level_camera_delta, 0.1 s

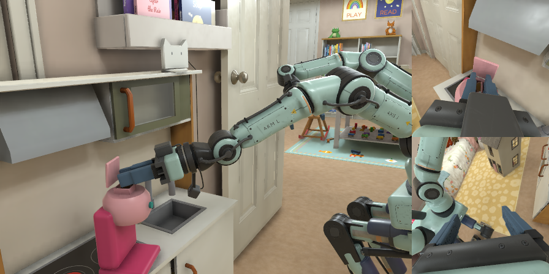R 334 210 1067, 15 62 -77, -95 30 6, 94. L -179 248 655, -96 24 -12, -12 0 99, 21. Camera 464, 0 24 97, 100 2 0

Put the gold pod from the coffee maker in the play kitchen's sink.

L500499500500500500497
